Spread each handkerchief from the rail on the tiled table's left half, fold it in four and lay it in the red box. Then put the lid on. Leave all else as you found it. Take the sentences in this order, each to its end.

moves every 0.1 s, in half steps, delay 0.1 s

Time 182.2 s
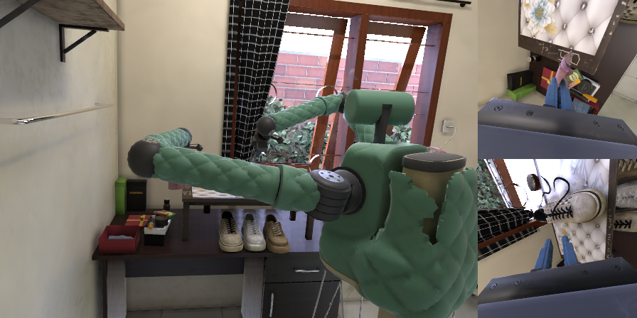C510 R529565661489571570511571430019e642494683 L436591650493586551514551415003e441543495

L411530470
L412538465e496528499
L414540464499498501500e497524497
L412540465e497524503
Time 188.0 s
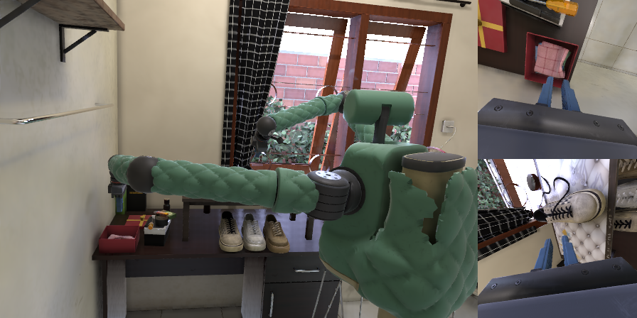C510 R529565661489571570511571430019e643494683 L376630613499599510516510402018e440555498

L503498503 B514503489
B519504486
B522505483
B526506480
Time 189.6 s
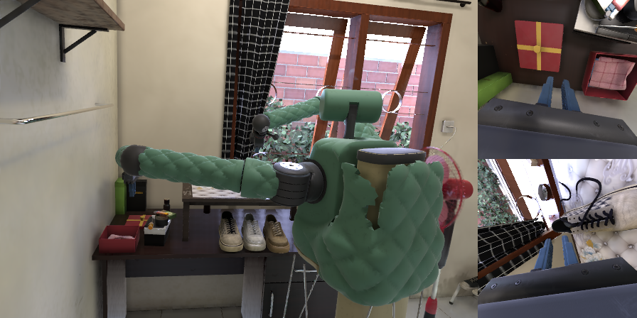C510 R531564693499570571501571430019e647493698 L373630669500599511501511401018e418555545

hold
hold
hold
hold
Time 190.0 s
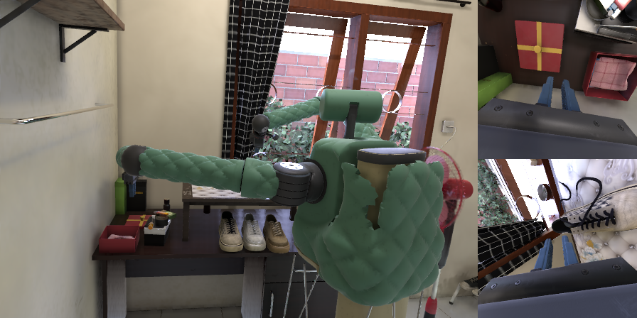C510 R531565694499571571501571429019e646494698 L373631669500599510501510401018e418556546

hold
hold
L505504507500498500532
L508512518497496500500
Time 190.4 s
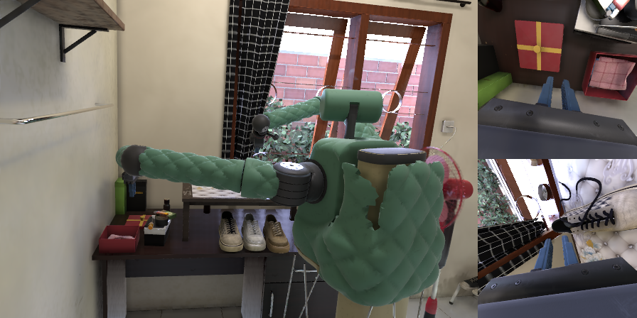C510 R531564693499571571501571429019e646494698 L373630669500599510501510401018e418555545

L513524533494494500500
L515534546494492500500
L519548561492490500500
L520554567492488500500
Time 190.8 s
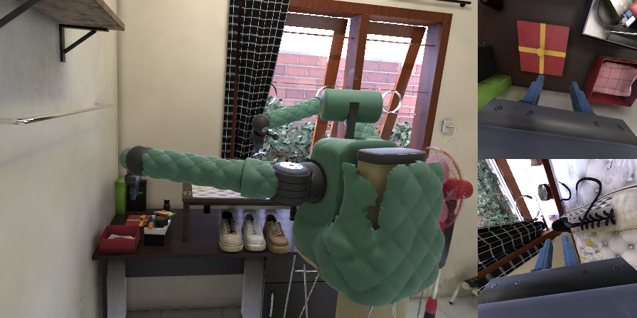C510 R531565694499571571501571429019e647494698 L375636676500600507505507400050e420558554

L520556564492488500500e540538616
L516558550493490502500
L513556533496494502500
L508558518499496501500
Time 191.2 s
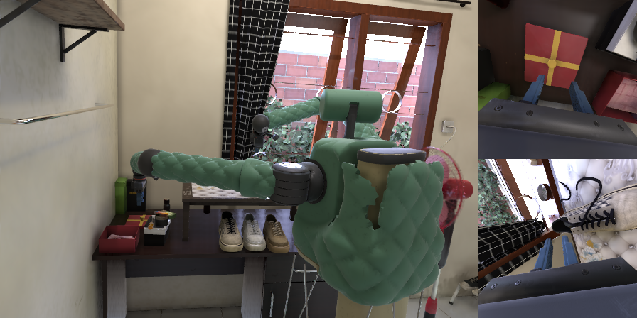C510 R531565694499571571501571429019e646493698 L378649689500600501513501401050e426564573

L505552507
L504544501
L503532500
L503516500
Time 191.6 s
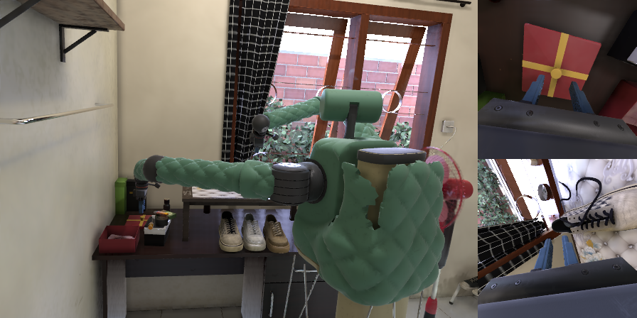C510 R531565693499571571501571429019e646493698 L378661692500600500515500401050e428571578

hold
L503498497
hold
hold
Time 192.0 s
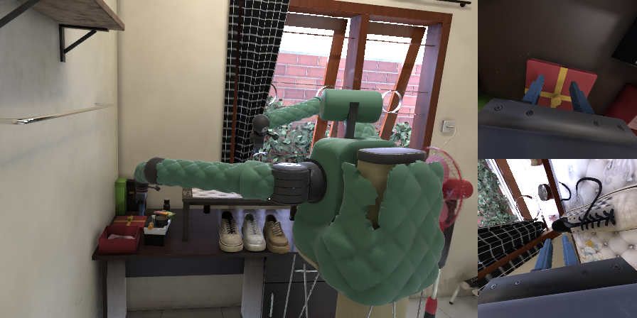C510 R531565693499571571501571429019e646493698 L379664692500600500515500401050e429573579

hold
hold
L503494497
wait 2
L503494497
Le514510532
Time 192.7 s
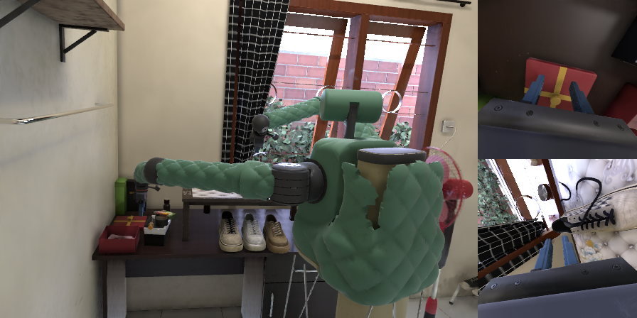C510 R531565693499571571501571429019e646493698 L378664692500600500515500401050e429573579

hold
L499494499
L491496495
L478494491
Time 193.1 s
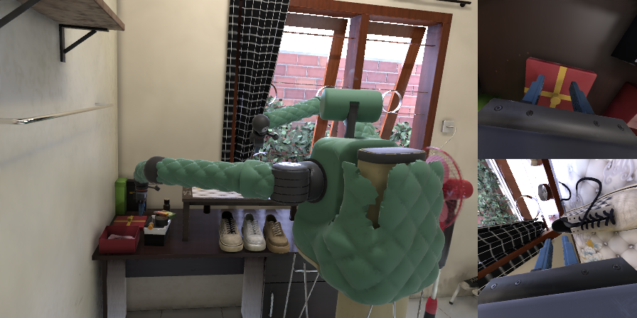C510 R531565693499571571501571429019e646493698 L378664691500600500515500401050e429572579

L464496486
L454496482
L453496481
L460494485
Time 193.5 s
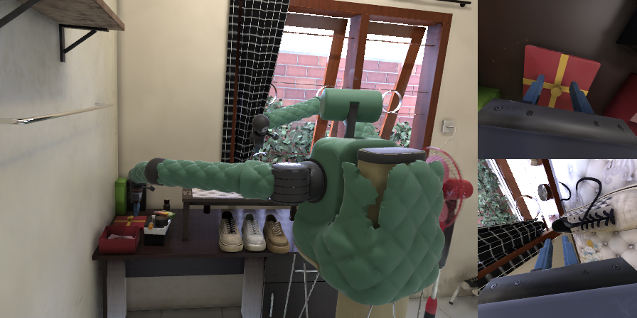C510 R531565693499571571501571429019e646493698 L370664689500600500515500401050e429574580

L473494488
L487494493499500501500
hold
L503494497
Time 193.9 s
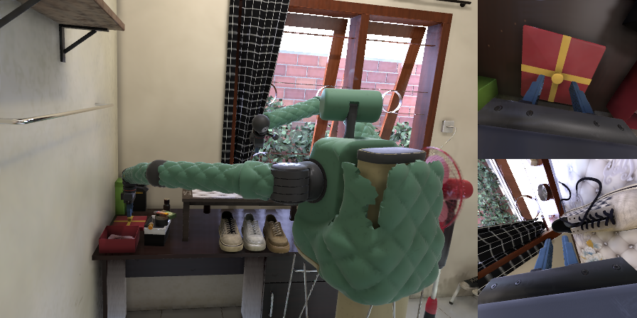C510 R531565693499571571501571429019e646493698 L363664687500600500515500401050e431575583

hold
hold
L504500498
L504506498
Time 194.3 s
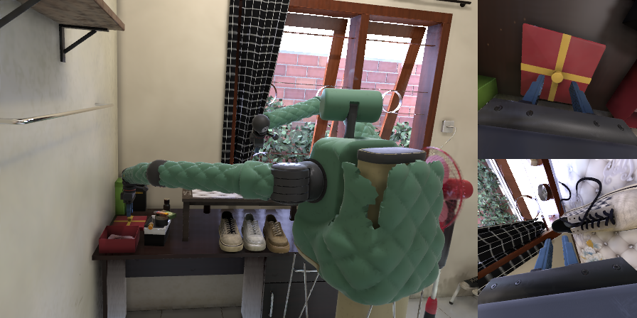C510 R531565693499571571501571429019e646493698 L363663687500600500515500401050e431575582

L503514497
L503518497
L504522496
L504520496
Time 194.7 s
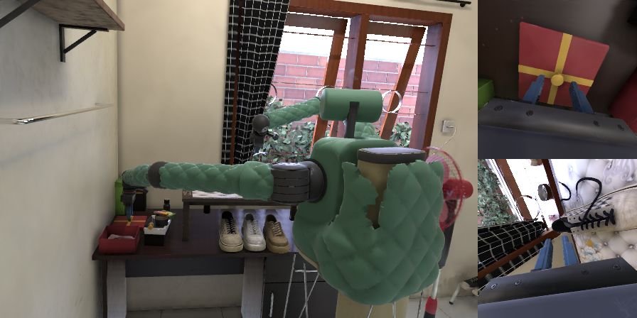C510 R531565693499571571501571429019e646493698 L363667687500600500515500401050e431578583

L503514497
L504508498
hold
hold
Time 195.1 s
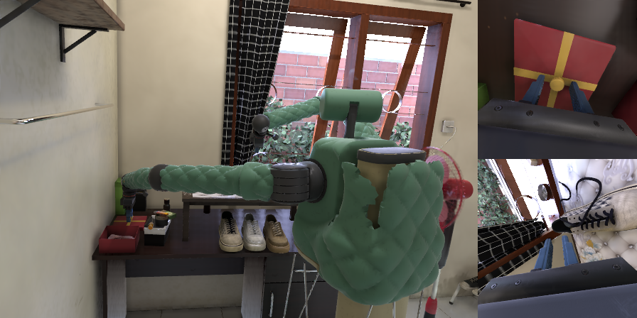C510 R531565693499571571501571429019e646493698 L363672686500600500515500401050e432580584

L504492498500500500460
L504494498500500500460
L504496498500500500460
L503496497500500500460
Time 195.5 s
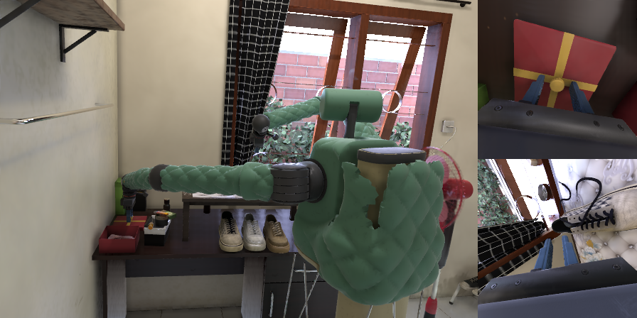C510 R531565693499571571501571429019e646493698 L363672687500600500515500401046e432581585

L504494498500500500475
hold
hold
L504494496
Le521512536
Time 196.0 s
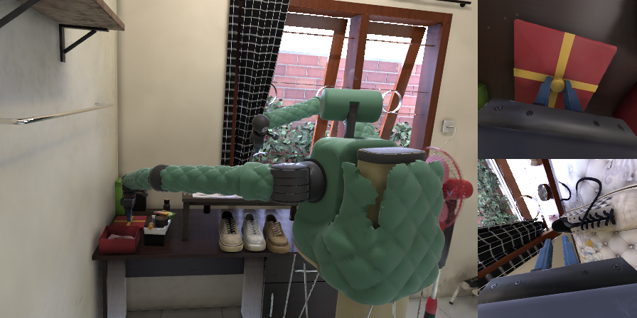C510 R531565693499571571501571429019e646493698 L363672687500600500515500401024e432581585

hold
hold
hold
hold
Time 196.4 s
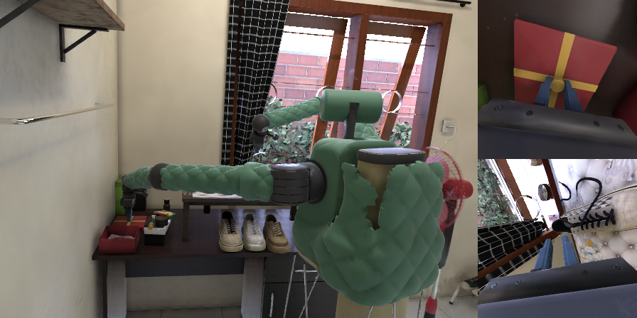C510 R531565694499571571501571429019e646494698 L363672687500600500515500401024e432579585

L504488498
L504480498
L504464498
L503448497
L504428498
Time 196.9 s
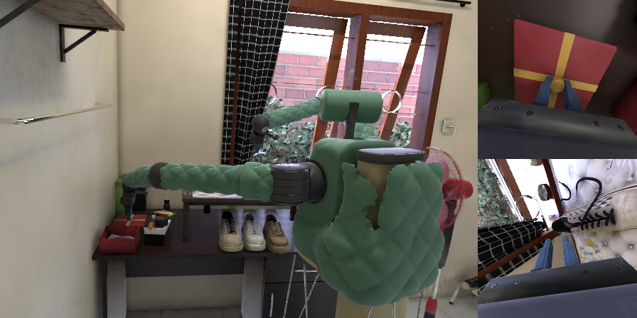C510 R531565693499571571501571429019e646494698 L363669687500600500515500401024e432578584

L503416497
L504400498e506468514
L503396497e508464515
L504398490e505462507
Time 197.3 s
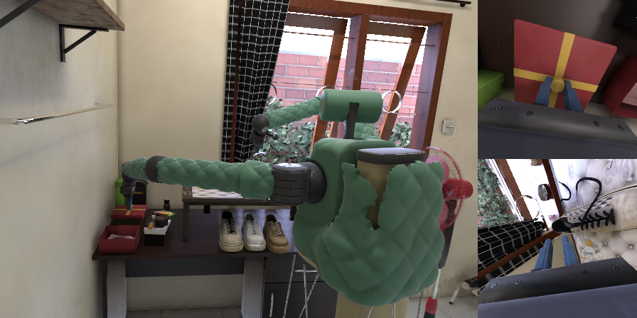C510 R531565693499571571501571429019e646494698 L363652687500600500515500401024e429569580

L508406480
L510424460
L510440436
L512464413
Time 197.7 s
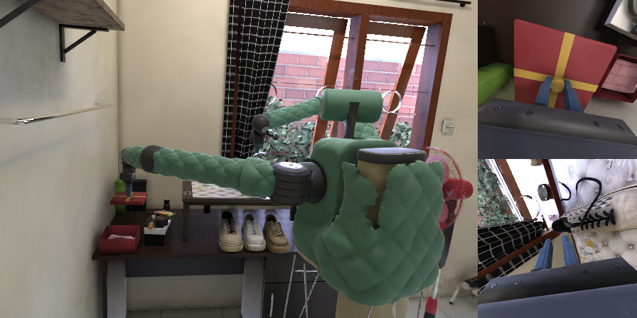C510 R531565694499571571501571429019e646493698 L364634682500600500515500401024e425558571

L517480402e475492409
L518492395e478496406
L518496395e484498409
L518500392e486504409
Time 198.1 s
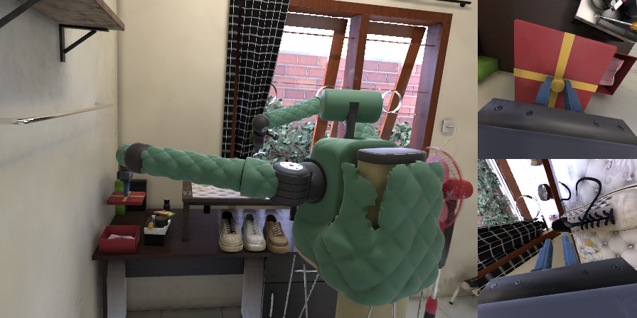C510 R531564693499571571501571429019e646493698 L367629663500600500515500401024e419554547

L518500395e492506408
L518504395
L517512399
L515530413500498500500
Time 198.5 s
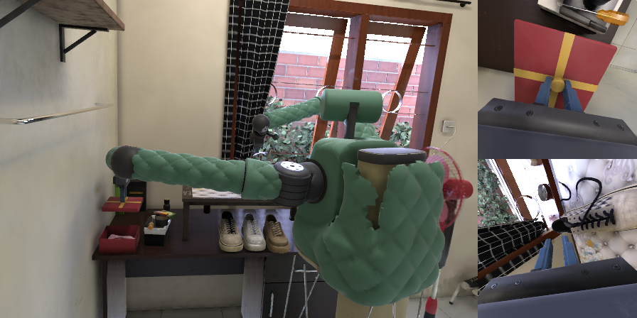C510 R531565693499571571501571429019e647494698 L370630641500600500515500401024e416554523

L513550427
L511564450
L507572469e499522501
L506566484e498514517
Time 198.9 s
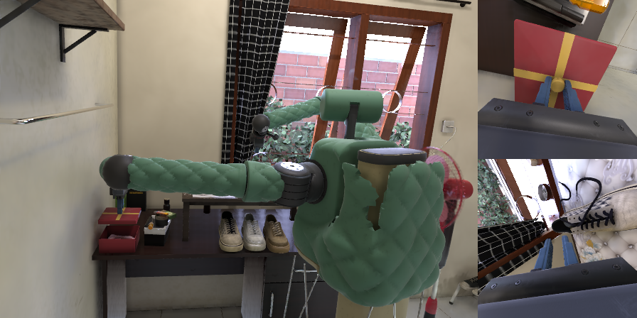C510 R531564693499571571501571429019e647494698 L372640625500600500516500401024e417559508

L505548494
L503530497
L501512499500500500500
L501502499
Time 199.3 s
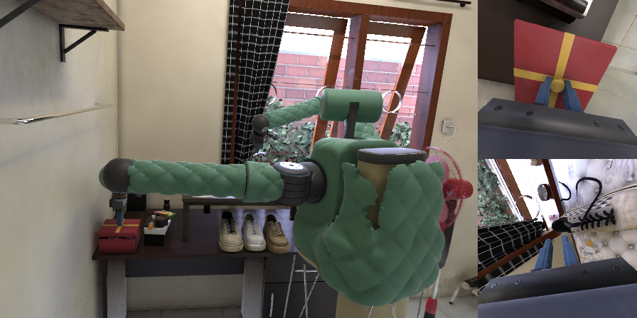C510 R531565694499571571501571429019e647494698 L373652623500600500516500401024e417561509

hold
hold
L503494500
hold
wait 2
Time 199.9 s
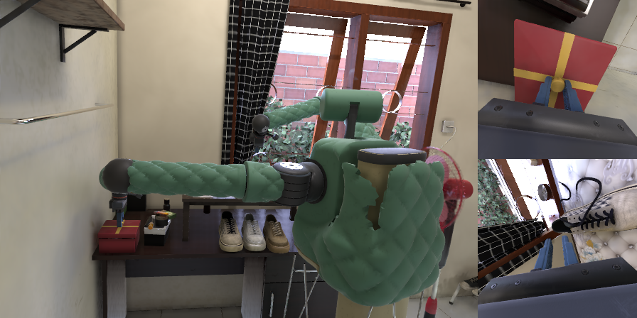C510 R531565693499571571501571429019e647494698 L373653623500600500516500401024e417561509

L503498500
L503500500
L503502500
L501504499
L501506499
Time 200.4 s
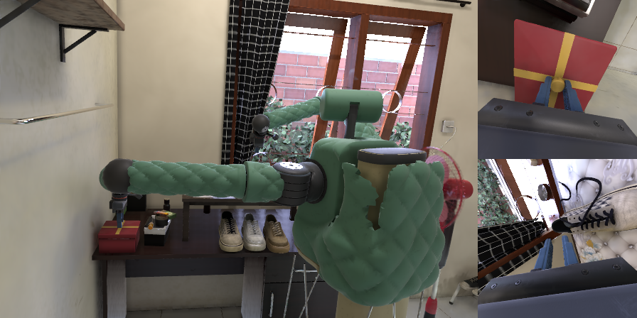C510 R531565693499571571501571429019e647494698 L373654624500600500516500401024e417561509

L504506498
L504506498
L503504500
L503504500
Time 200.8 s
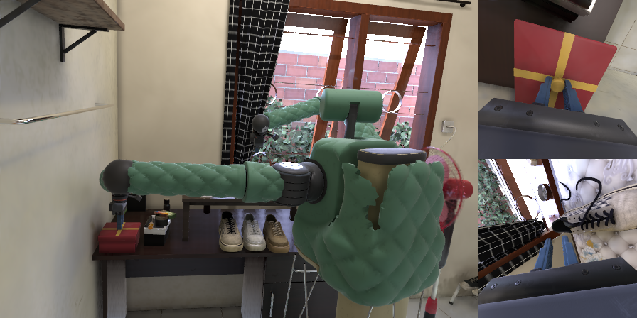C510 R531565693499571571501571429019e647494698 L373656623500600500516500401024e417562510

L503506500
L501506499
L501506499
L503506500
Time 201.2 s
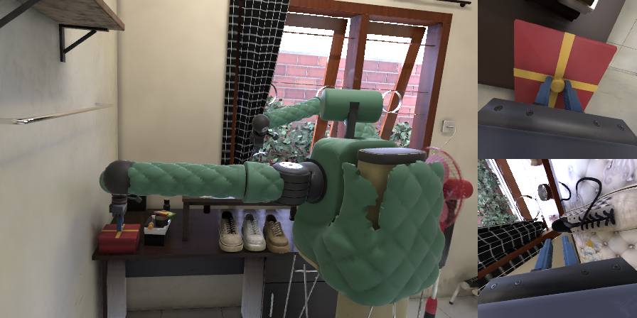C510 R531565693499571571501571429019e647494698 L372658623500600500516500401024e417563510

L503506500
L504508498
L504510498
L503496500
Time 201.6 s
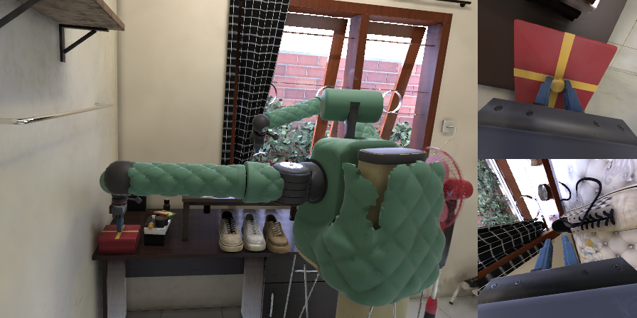C510 R531564693499571571501571429019e646494698 L372659623500600500516500401024e417563511

hold
hold
hold
hold
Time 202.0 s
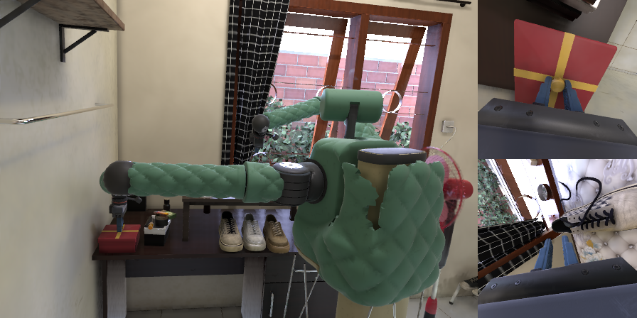C510 R531565693499571571501571429019e646494698 L372659624500600500516500401024e417563511

hold
L504500498500500500532
hold
hold
hold
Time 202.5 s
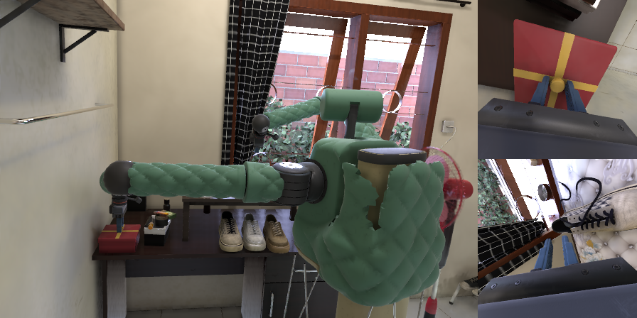C510 R531565693499571571501571429019e646494698 L373659624500600500516500401043e417564511

L504492498
L503486497
L503476497
L504462498
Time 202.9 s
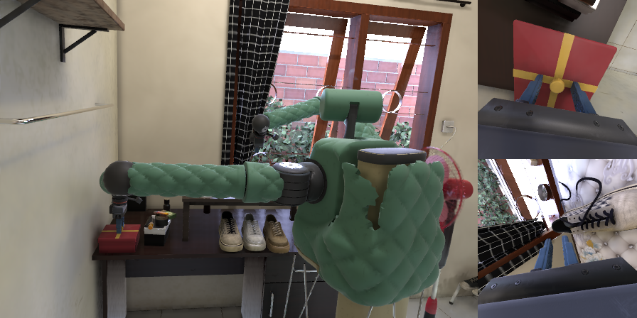C510 R531565693499571571501571429019e647494698 L373659623500600500516500401056e417563510

L506450497
L511434491
L522424485
L537418474e505480472
